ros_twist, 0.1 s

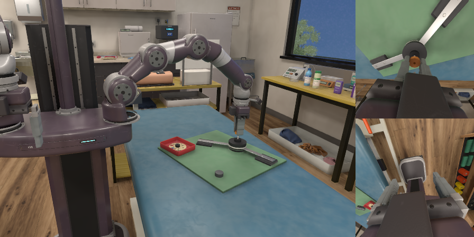R 341 -75 277, 0 0 -100, 0 -100 0, 94. L 23 701 97, 0 1 -100, -98 18 0, 29. Base. Camera 943 119 518, -90 29 -33, 30 95 1

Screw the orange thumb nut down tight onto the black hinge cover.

right_twist: {linear: {x: 0.000, y: 0.000, z: 0.000}, angular: {x: 0.00, y: 0.00, z: 0.00}}
right_gripper: {position: 0.094}
left_twist: {linear: {x: 0.002, y: 0.009, z: -0.019}, angular: {x: 0.00, y: 0.00, z: 0.00}}
left_gripper: {position: 0.023}
cmd_vel: {linear: {x: 0.000, y: 0.000}, angular: {z: 0.00}}
